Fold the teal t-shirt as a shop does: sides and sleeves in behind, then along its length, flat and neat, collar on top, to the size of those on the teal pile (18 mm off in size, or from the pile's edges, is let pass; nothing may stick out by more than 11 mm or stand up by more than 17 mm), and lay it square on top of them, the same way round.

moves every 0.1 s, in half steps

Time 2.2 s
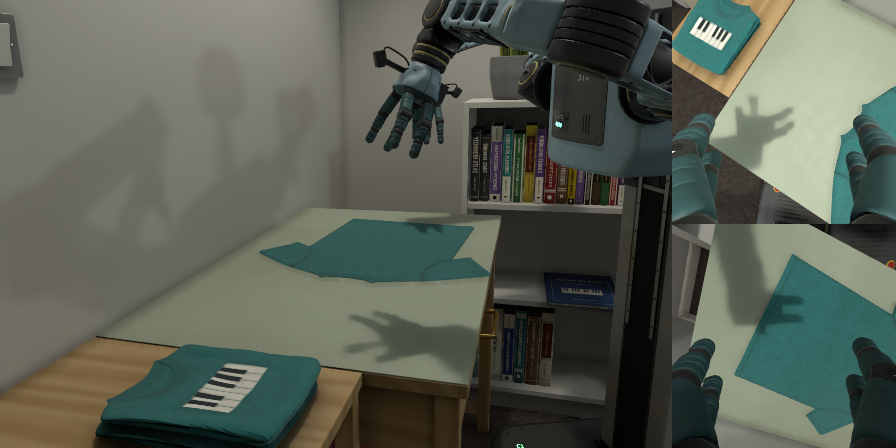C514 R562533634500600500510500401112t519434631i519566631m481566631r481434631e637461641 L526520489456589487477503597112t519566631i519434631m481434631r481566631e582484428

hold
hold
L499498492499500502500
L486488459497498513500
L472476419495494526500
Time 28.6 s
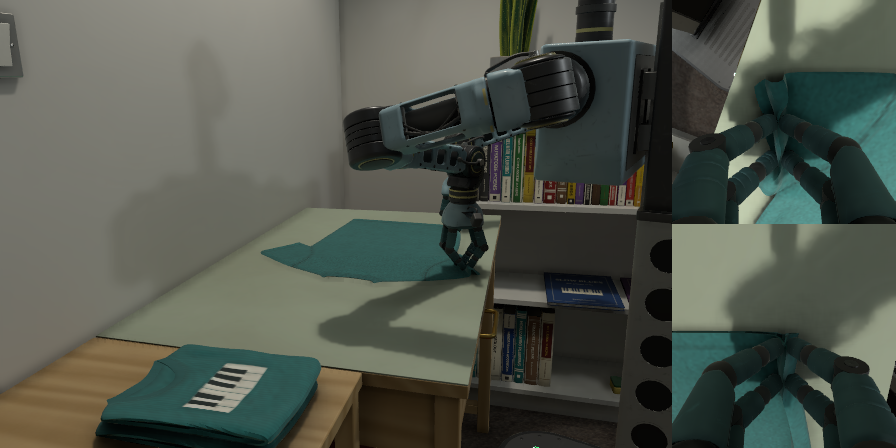C514 R582593630500600499592500461000t519493631i519509632m481508633r481492632e655514634 L568592548500600500401500487000t519503630i519487630m481489631r481504631e518519493

R494482501 L485458503500516500500
R494480501 L481456505500518500500
R492480501 L477454507500520500500
R492480501 L470454509500522500500
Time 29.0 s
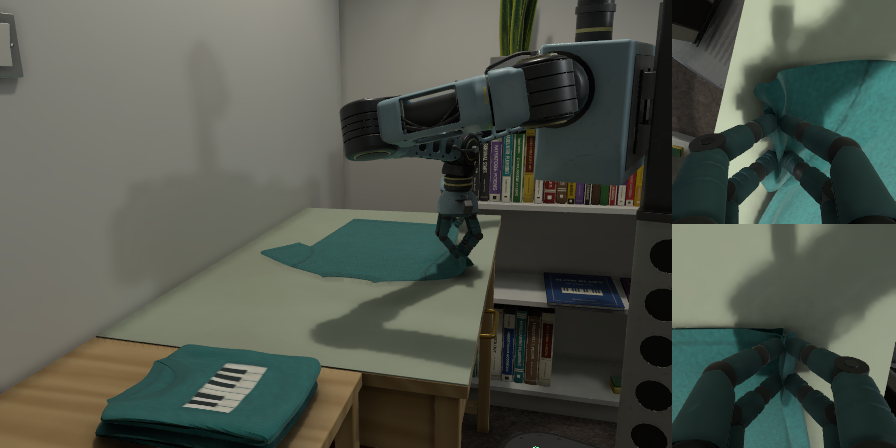C514 R581590630500600500592500461000t519493631i519509632m481508633r481492632e655514634 L565585549500600500400500497000t519503630i519487630m481489631r481504631e517515492

R489480501 L469454511500524500500
R488482503 L465454513500526500500
R486482505 L461454515500526500500
R486482505 L455454516500526500500
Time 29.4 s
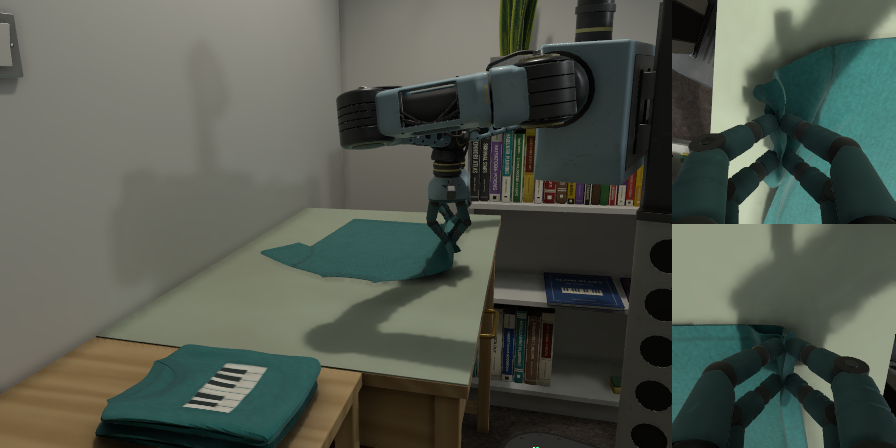C514 R579587631500600500592500461000t519493631i519509632m481508633r481492632e653513635 L559578551500600500401500511000t519503630i519487630m481489631r481504631e515510490

R485480503 L452456516500528500500
R482482504 L447458519500528500500
R481482505 L443460521500530500500
R478484508 L436462524502530501500
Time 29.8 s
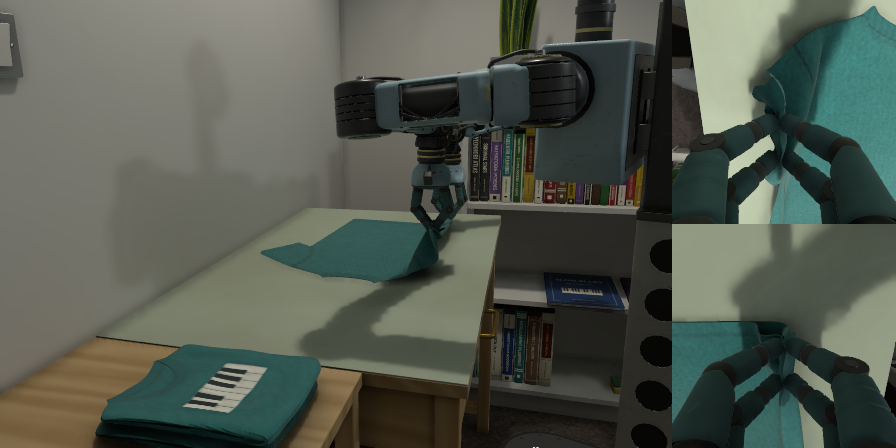C514 R576585632500600499592500461000t519493631i519509632m481508633r481492632e651513635 L551571555501600500403501526000t519503630i519487630m481489631r481504631e514506488

R479484507502500501500 L436468524502528501500
R484490505 L454478517502520501500
R492494501 L473488509
hold
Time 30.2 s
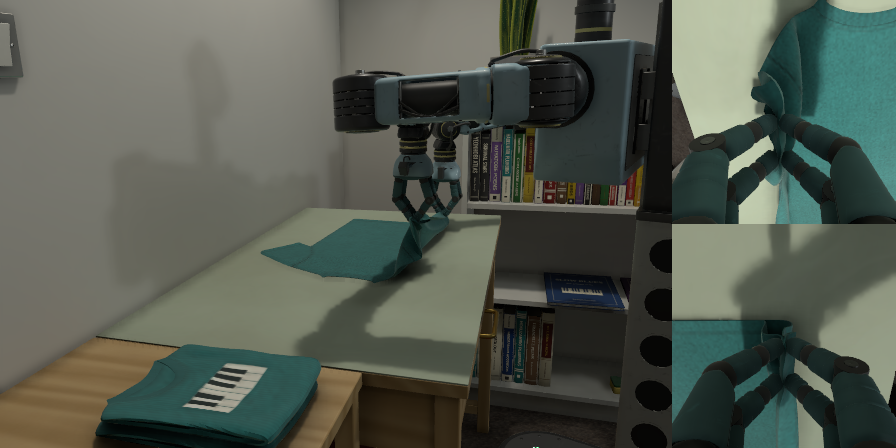C514 R574583633500600500592500461000t519493631i519509632m481508633r481492632e649513635 L543567558500600500407500538000t519503630i519487630m481489631r481504631e514504487

hold
hold
hold
hold
hold
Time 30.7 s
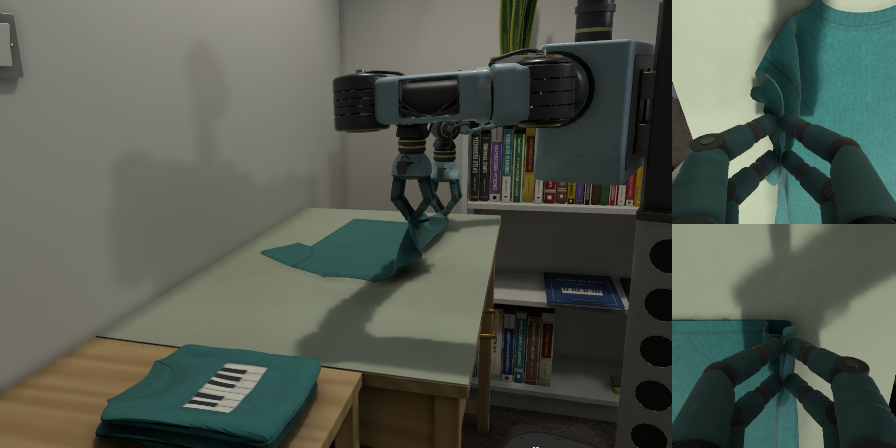C514 R573583633500600500592500461000t519493631i519509632m481508633r481492632e649513635 L542567558500600500408500538000t519503630i519487630m481489631r481504631e514504487

L501498496500502500500
hold
hold
L500500497
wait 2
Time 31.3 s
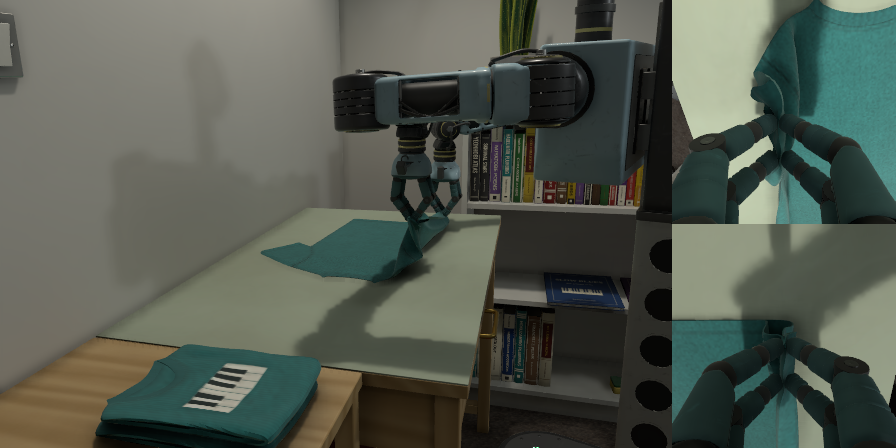C514 R573583633500600500592500461000t519493631i519509632m481508633r481492632e649513635 L542567558500600500408500539000t519503630i519487630m481489631r481504631e514504487

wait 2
R493500502 L478506506500508500500
R486502505 L456514517500518500500
R479506507 L440524522500526500500e502506507
R477508507 L436530524500530500500e502506507
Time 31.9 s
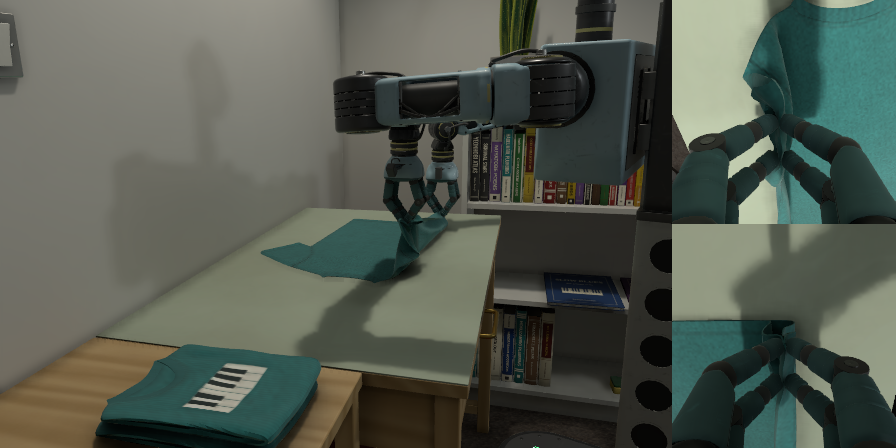C514 R572583634500600500592500461000t519493631i519509632m481508633r481492632e647513635 L537569560500600500411501545000t519503630i519487630m481489631r481504631e514505488

R479510507 L440532522502530501500
R484510505 L446534521502530501500
R486510505 L452536519502528501500
R486510505 L456538517502528501500
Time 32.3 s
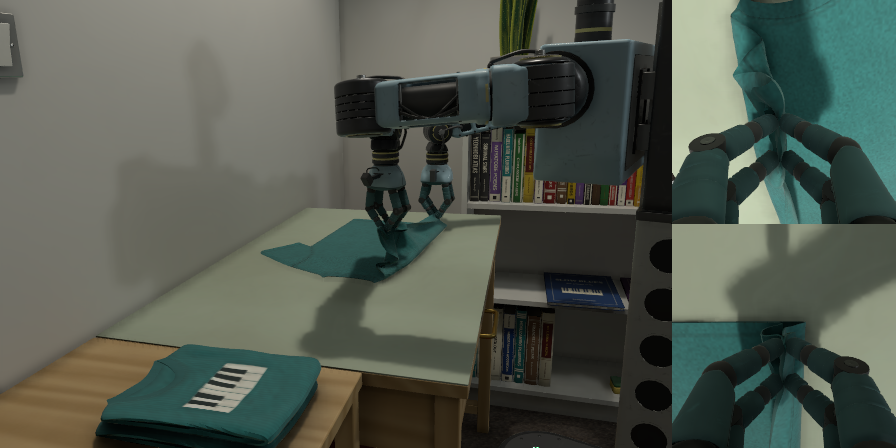C514 R569585635500600500592500461000t519493631i519509632m481508633r481492632e644514635 L528574564501600500420501560000t519503630i519487630m481489631r481504631e515506490

R486512505 L459540514502526501500
R488512503 L462540513502526501500
R489512501e481500498 L466540511502524501500
R490512503 L470540509502522501500
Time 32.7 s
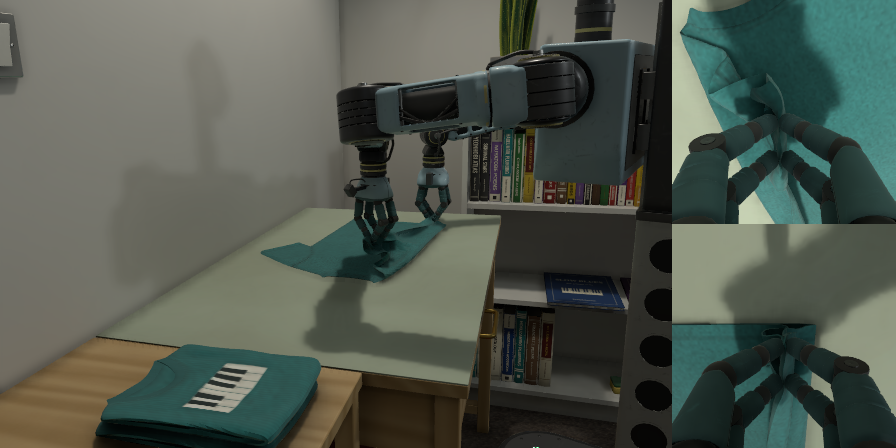C514 R566587636500600500592500461000t519493631i519509632m481508633r481492632e641515634 L521581566501600500429501571000t519503630i519487630m481489631r481504631e516509492

R490510503 L475540509502520501500
R493512502 L479540507502520501500
R494512501 L484536505502518501500
R497510500 L488532503502516501500t499475483
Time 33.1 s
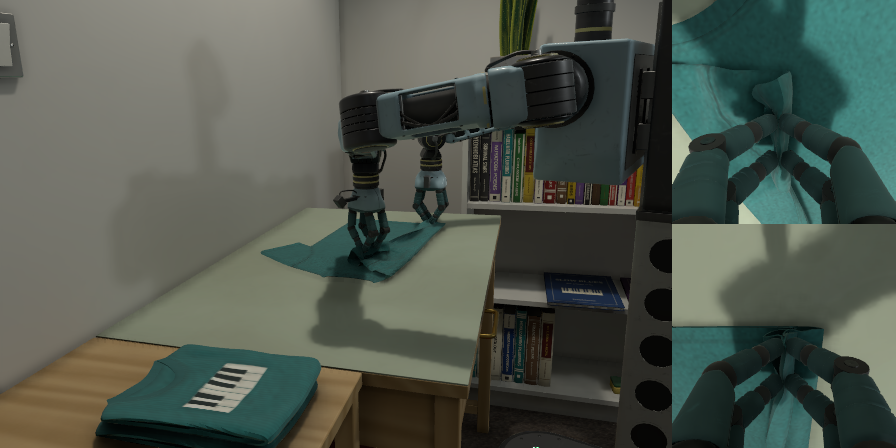C514 R565589637500600500592500461000t519493631i519509632m481508633r481492632e640515634 L517587568500600500437500578000t520503630i519487630m481489631r481504631e517512494

R498506499 L493522499
L496512499
hold
hold
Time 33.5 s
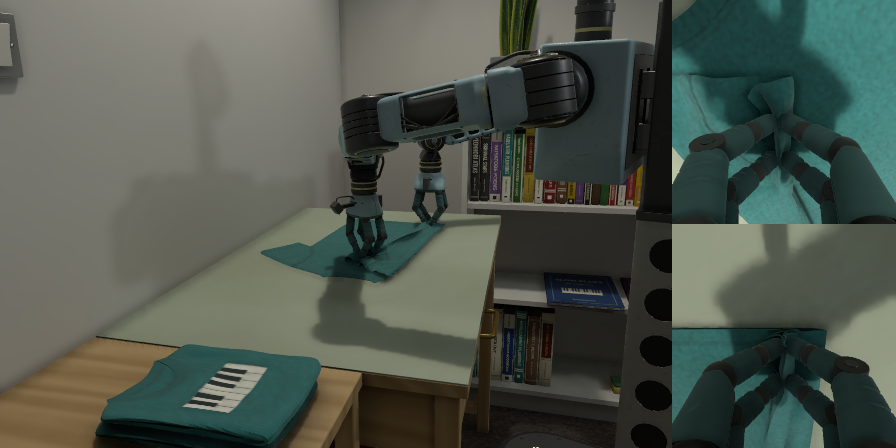C514 R565590637500600500592500461000t519493631i519509632m481508633r481492632e639516634 L516590568500600500441500581000t520503630i519487630m481489631r481504631e517514495

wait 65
R498500499t500524485i500464473m500463472r500535474 L500500500t499480486i500534478m500534477r500466474
R494500501t500508494i500483489m500483488r500516489 L498500503t499496495i500517491m500517490r500487490
R492500501t500490499i500506498m500507497r500493498 L496502505t499514501i500496500m500495499r500511499
R492500501t500484500i500514499m500515499r500485499 L495502506t499519501i500489501m500488500r500518500
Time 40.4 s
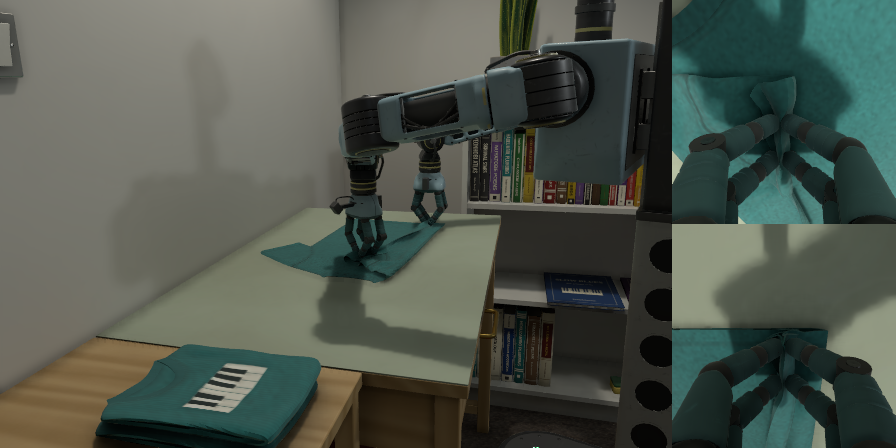C514 R564591637500600500592500461002t519491630i519509630m481509631r481491630e638516634 L516591569500600500441500581002t519507629i519489629m481489630r481506630e518514495

R492500501t500483501i500517500m500517500r500483500 L495502506t499520502i500486502m500486501r500520501
R492500501t500490501i500512501m500512501r500488501 L495500506t500510501i500490501r500513501
R493500502t500498500i500504500m500505500r500496500 L495500506t500503500i500496500m500496500r500505500
R492500501t500501500m500501500 L495500506t500499500i500499500
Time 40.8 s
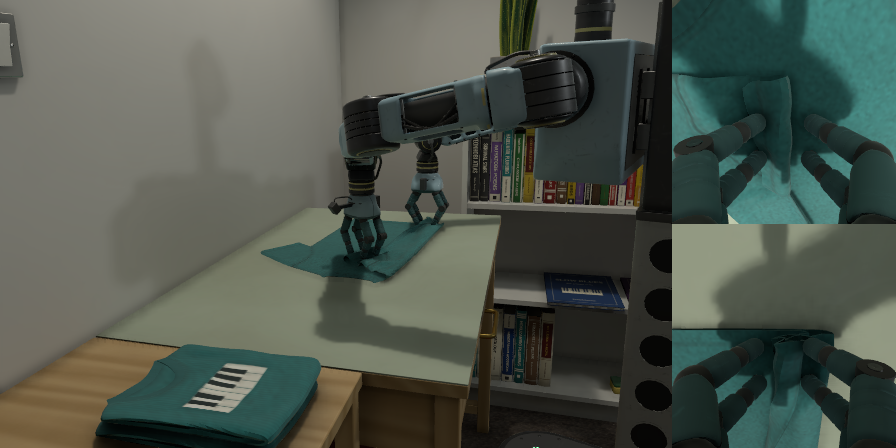C514 R563591638500600500592500461032t519476631i519524631m481524631r481476631e637516633 L515591570500600500441500581032t519524631i519477631m481476631r481524631e518514497

R492500501i500499500m500499500r500501500 L495500506m500501500r500499500
R492500501 L496500505
R494500501 L496500502
hold
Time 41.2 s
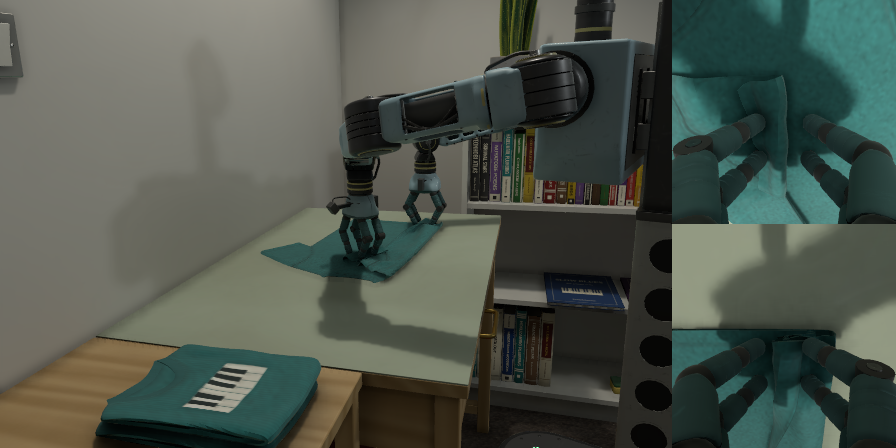C514 R561591638500600500592500461030t519477631i519523631m481523631r481477631e635516633 L514591571500600500441500581031t518523631i519477631m481477631r481523631e519515498

hold
hold
R501502498 L501502498
R500504500 L500504500
R494504501 L498504503
